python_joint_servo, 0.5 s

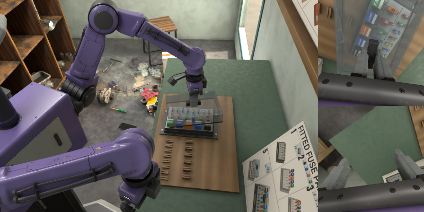R joints 140 6 55 78 115 98 -158, 489 3 293, 0 0 -100, 0 100 0, 94. L joints 165 21 -31 104 6 -61 21, 411 505 174, 0 0 -100, -55 84 0, 17. Torso joints 748. Base. Camera 701 -223 905, -39 61 -69, 88 47 -7
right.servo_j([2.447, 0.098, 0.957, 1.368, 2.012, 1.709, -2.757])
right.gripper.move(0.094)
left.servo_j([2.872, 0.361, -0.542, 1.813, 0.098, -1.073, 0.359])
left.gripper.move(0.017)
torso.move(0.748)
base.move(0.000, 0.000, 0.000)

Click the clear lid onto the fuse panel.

right.servo_j([2.449, 0.100, 0.958, 1.371, 2.012, 1.708, -2.756])
left.servo_j([2.795, 0.420, -0.603, 1.862, 0.056, -0.891, -0.025])
left.gripper.move(0.000)
